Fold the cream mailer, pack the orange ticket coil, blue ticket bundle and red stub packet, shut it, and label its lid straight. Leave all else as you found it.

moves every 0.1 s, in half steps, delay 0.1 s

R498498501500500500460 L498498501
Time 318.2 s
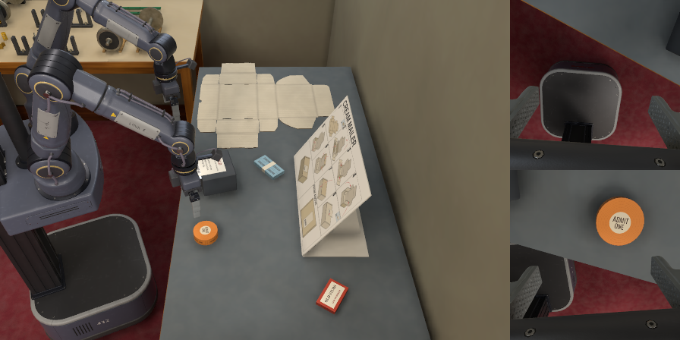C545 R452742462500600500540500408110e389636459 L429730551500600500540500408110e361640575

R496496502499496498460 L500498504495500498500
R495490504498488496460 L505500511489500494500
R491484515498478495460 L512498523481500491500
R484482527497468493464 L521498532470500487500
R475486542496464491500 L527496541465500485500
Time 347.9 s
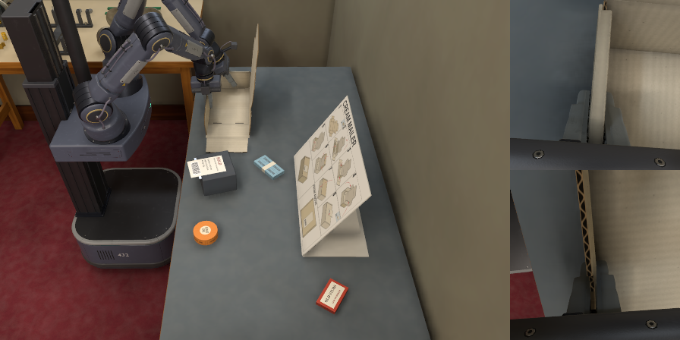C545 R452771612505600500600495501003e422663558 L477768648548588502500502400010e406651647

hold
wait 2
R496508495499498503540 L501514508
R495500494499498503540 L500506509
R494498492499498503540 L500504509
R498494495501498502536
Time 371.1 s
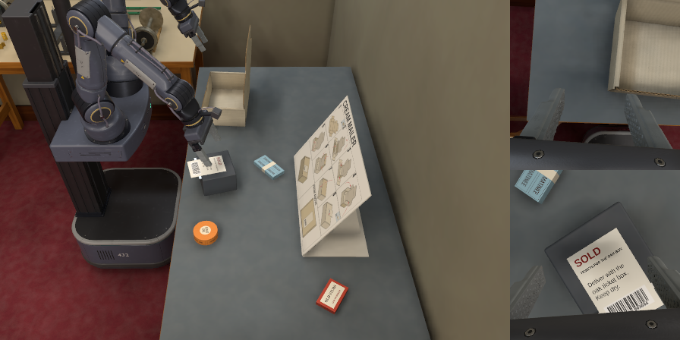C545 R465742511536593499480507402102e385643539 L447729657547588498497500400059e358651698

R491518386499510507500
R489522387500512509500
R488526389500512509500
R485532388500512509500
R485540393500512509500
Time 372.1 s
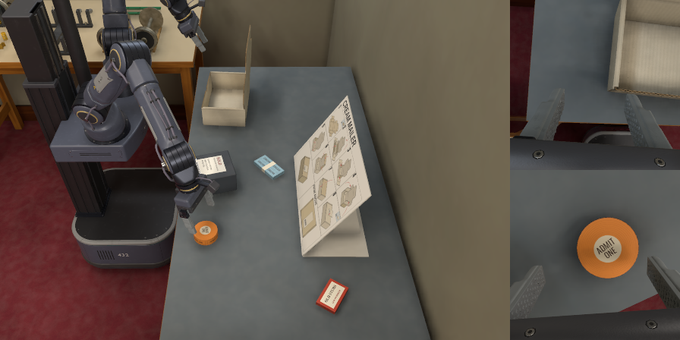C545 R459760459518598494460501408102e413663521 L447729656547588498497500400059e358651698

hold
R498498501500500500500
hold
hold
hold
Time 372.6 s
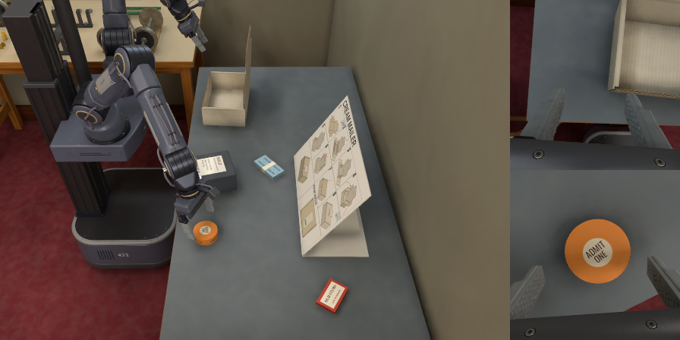C545 R459762458516598493458500409102e415665520 L447729656547588498497500400059e358651698

hold
R499496503 L499500503
hold
L497500503
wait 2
R502508499500500500492e512508501 L498498501
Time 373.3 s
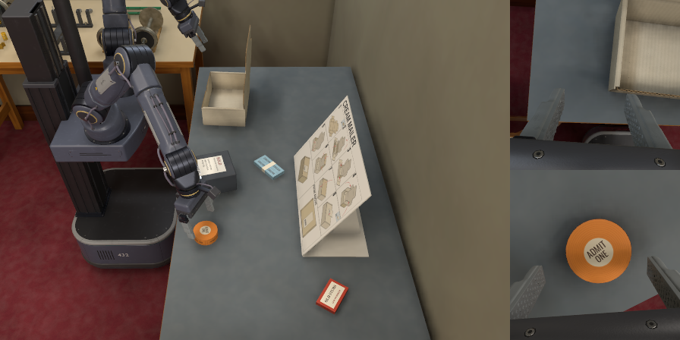C545 R459762458516598493458500409102e415665521 L447729657547588498497500400059e358651698

R503518497
R507528492
R509534490
R509532491500502500500
R506524493
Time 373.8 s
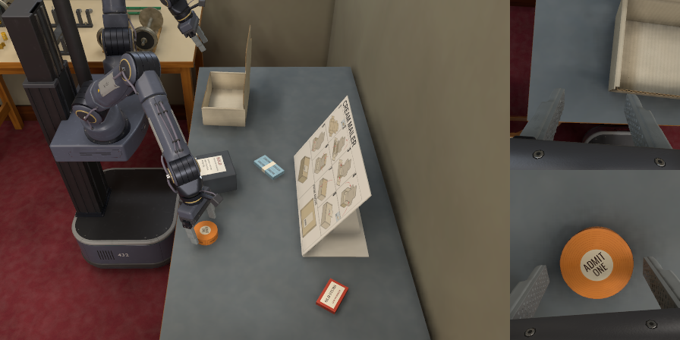C545 R461768456516599493458500409094e418669519 L447729657547588498497500400059e358650698

hold
hold
R498498501
R498498501500500500474
hold
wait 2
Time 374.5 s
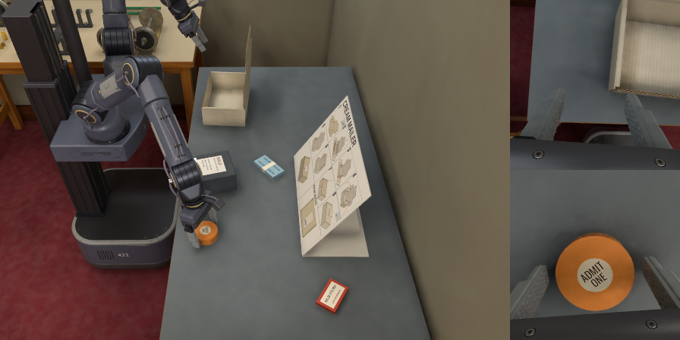C545 R461771455515599493458500409094e420671518 L447729657547588498497500400059e358650698

hold
hold
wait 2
R500478511499500498500
R504458524501502497500
R509436549501502497500
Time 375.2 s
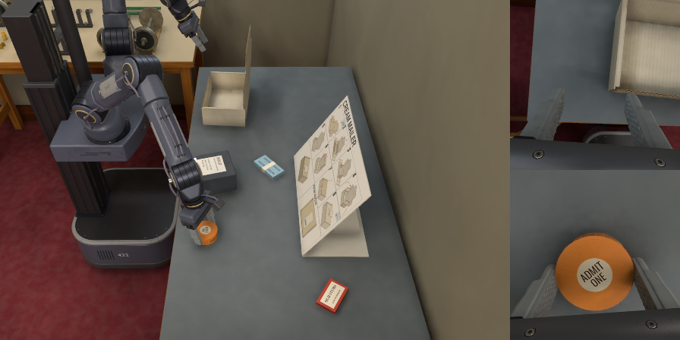C545 R461770456516599493458500409071e419671518 L447729657547588498497500400059e358650698

R510426570501502497500
R510424585503502497500
R508430591503504497500e464448562
R507438598
R503446599502502499500
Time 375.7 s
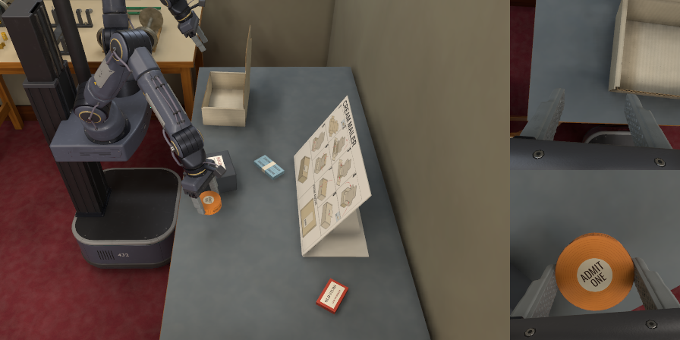C545 R464752473518598494455503411071e411657531 L447729657547588499497500400059e358650698

R500454603502502499500
R497460606502502499500
R494468608500502500500
R492476609500504500500e456474555
R492484613e462480557
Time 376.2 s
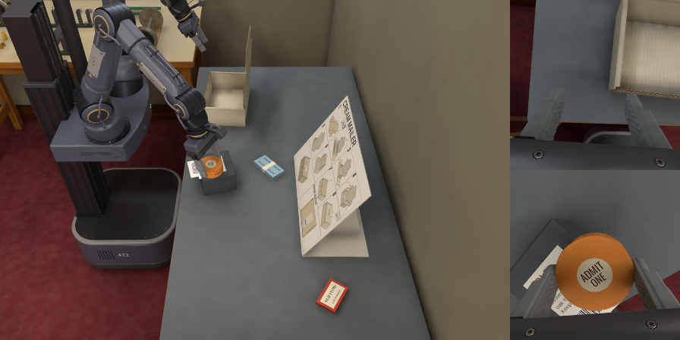C545 R464741499519598494454504412071e398647545 L447729657547588498497500400059e358651698

R493490611502502499500e467486554
R493494613502502499500e470490555
R495498612500502500500e477494556
R498500613501502502500
R500502612501502502500
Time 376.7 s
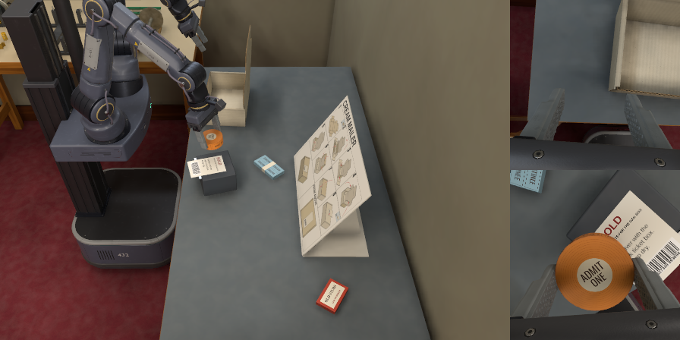C545 R463739528519598494451504413071e389643560 L447729657547588498497500400059e358651698

R500504614501502502500
R502506613500502500500
R503506610500502500500
R506504611500502500500e494520570
R508504610500502500500
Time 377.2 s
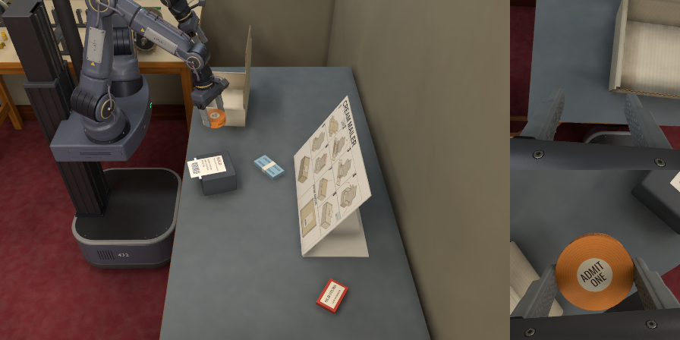C545 R464741557518598493449503414071e386644575 L447729657547588498497500400059e358650698

R509506612498502501500
R511506607
R511506607501502502500
R513506608501502502500
R514508605499502503500
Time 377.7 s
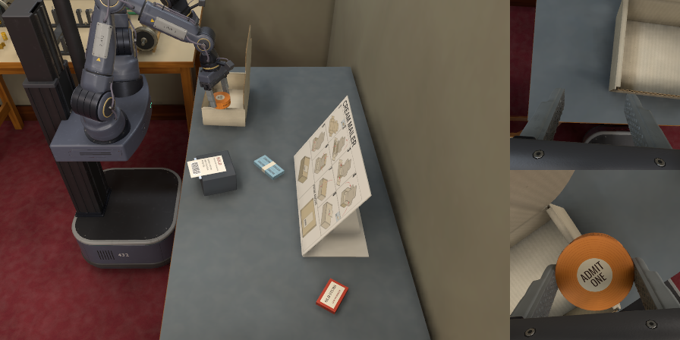C545 R467743586517598491448502415071e386651592 L447729657547588498497500400059e358651698

R512512586499504503500e511538554
R508512558
R504508529500502500500
R500502509
hold
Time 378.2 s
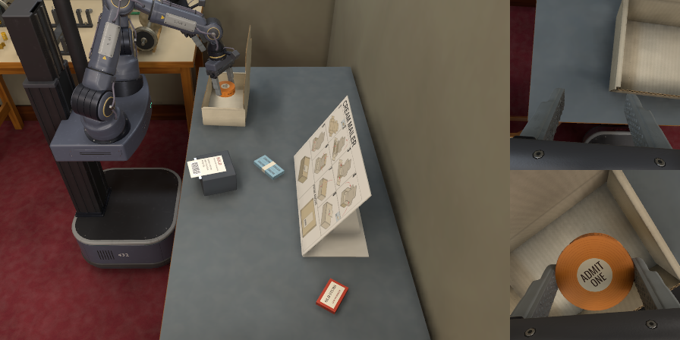C545 R470745605515598490445500416071e388659604 L447729657547588498497500400059e358650698

hold
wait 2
R498498496
R499498494
hold
hold
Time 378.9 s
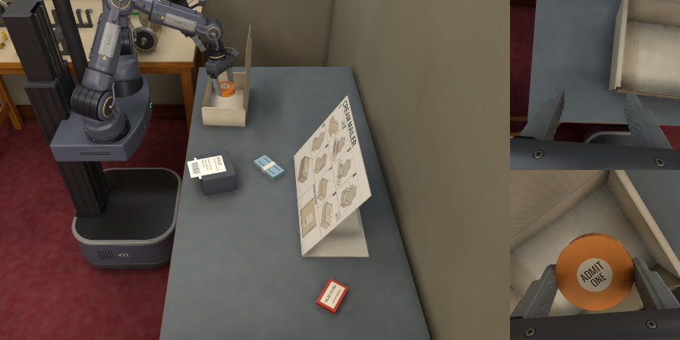C545 R470746605515598490445500416071e388659603 L447729657547588498497500400059e358650698

hold
R499518498
R501542497501498502500
R501572497
R499586498
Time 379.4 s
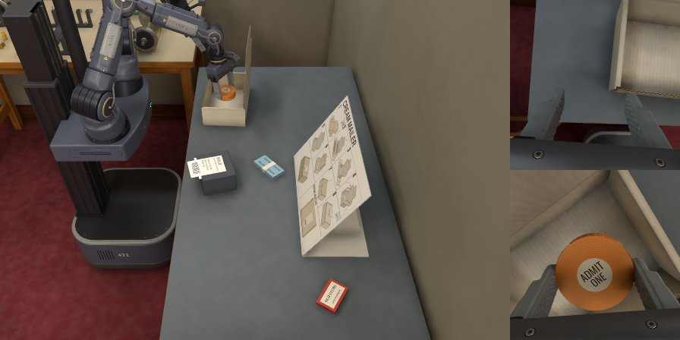C545 R470751605514599490446500416071e390660604 L447729657547588498497499400059e358650698

R497580499
R497566499
R498544496
R499526498502500499513
R497510499
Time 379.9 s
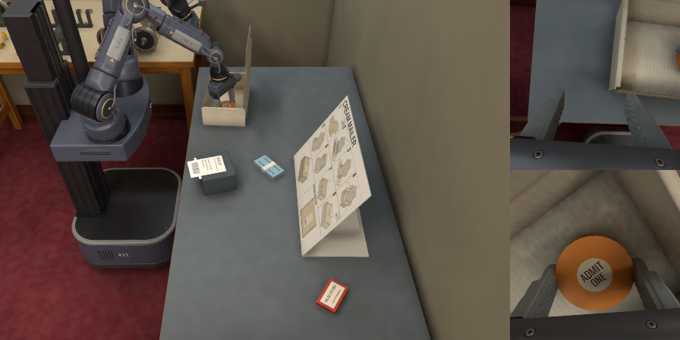C545 R470769605514599490446500416071e397666608 L447729657547588498497500400059e358650698

R497502499
hold
R499498498
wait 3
R499480498 L498484510
R499458498e480490500 L499474527
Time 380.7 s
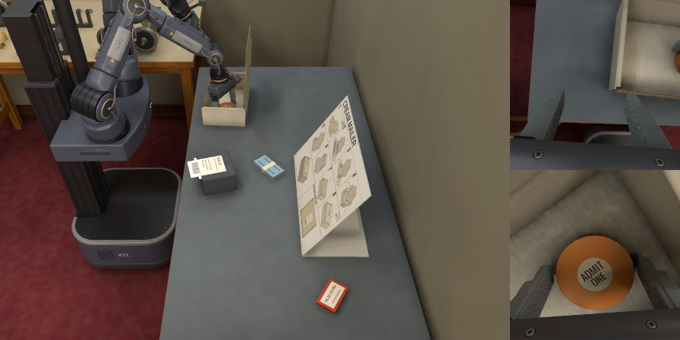C545 R470769605514599491446500416084e397667607 L447729657547588498497500400059e358650698

R498434501e472482495 L500486559
R498422501497500499500e471476489 L501508581
R499414498e474472481 L500518579
R498420490499502498497e476472480 L499514557e480518520
R495438454504504494500e474462466 L500506530e489506505
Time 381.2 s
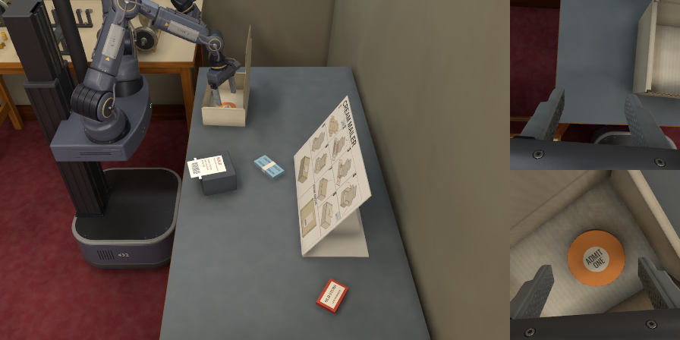C545 R470754605515598490446500416084e391662605 L448729672547588498497499400059e353659709

R490458415506504489500e471452450 Le496500500
R487476388508504488500e477452438
R487484383504504489500 L497498497500500500500
R493488381503504492500 L497498499
R498490383504506494500
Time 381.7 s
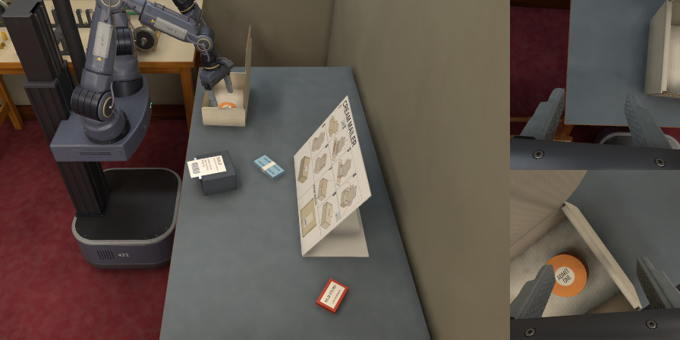C545 R468743585522597494443508418081e385651592 L448730676547588498497499400059e351659709

R509492382505506496500
R521494385503508497500
R541502392501510497500
R563510406500512500500
R580522425499512503500
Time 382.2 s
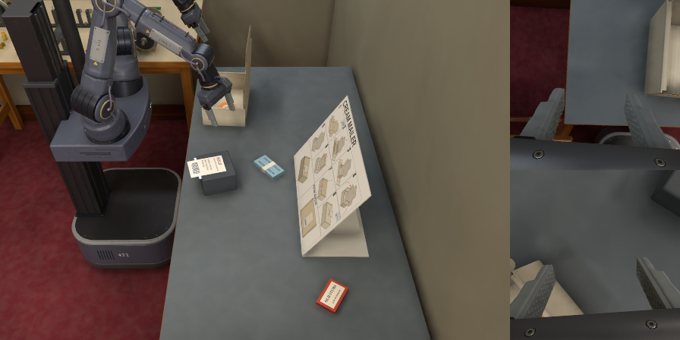C545 R473742555526596495439512422081e392646576 L448730676547588498497499400059e351660710

R592532437499512503500e607556494
R595542447498514505500
R593548449498514505500
R585554451497514508500
R576560449496514511500
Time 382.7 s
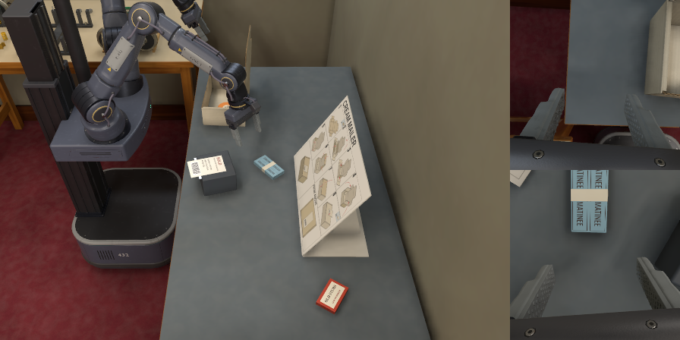C545 R495751539521597491430509429081e418661572 L448730676547588498497499400059e351660710

R553562461496514511500
R530552474495512509500
R512530488
R504508494498502501500
hold
